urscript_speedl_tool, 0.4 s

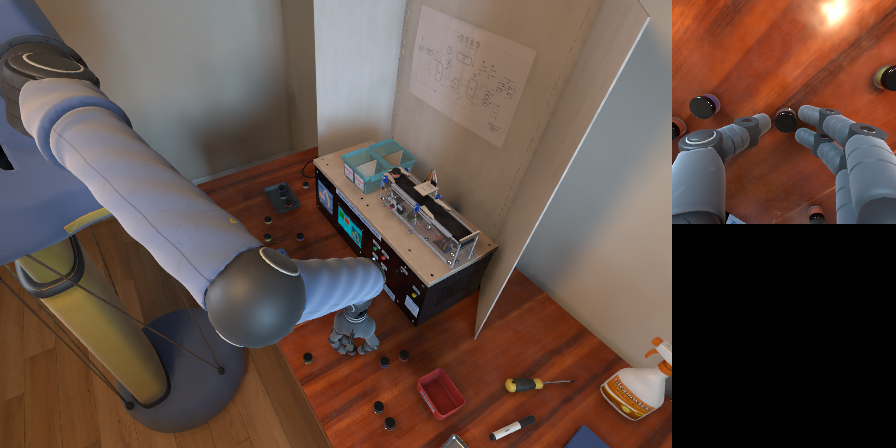R 57 1045 532, 0 100 1, -96 0 26, 31, tips 0 -27 176, 15 26 178, -15 26 178. Base. Camera 1077, 0 71 71, 100 -1 0

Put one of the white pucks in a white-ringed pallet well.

speedl(in_tool([0.000, 0.000, 0.004, 0.00, 0.00, 0.00]), a=5)
rq_move(203)
set_thumb([0.000, 0.000, 0.000])
set_index([0.000, 0.000, 0.000])
set_middle([0.000, 0.000, 0.000])
set_base([0.000, 0.000, 0.000])
